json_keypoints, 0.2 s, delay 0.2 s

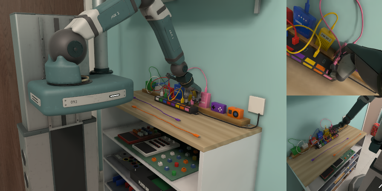R 6 632 36, -13 7 -99, 12 99 5, 6, tips 18 32 107, 18 62 108, 6 44 75. Base. Camera 813 -273 376, -78 58 -24, 60 80 1
{"arm": {"points": [22.0, 624.1, 155.0, 4.8, 619.0, 35.7, 7.9, 644.9, 37.0], "thumb": [17.6, 32.0, 106.6], "index": [18.2, 62.4, 108.3], "middle": [6.3, 44.0, 74.8]}, "base": [0.0, 0.0, 0.000]}

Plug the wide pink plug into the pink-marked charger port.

{"arm": {"points": [22.2, 624.2, 155.0, 5.1, 620.2, 35.7, 7.9, 643.9, 36.9], "thumb": [17.7, 33.3, 106.0], "index": [18.2, 61.5, 108.2], "middle": [6.3, 44.0, 74.6]}}
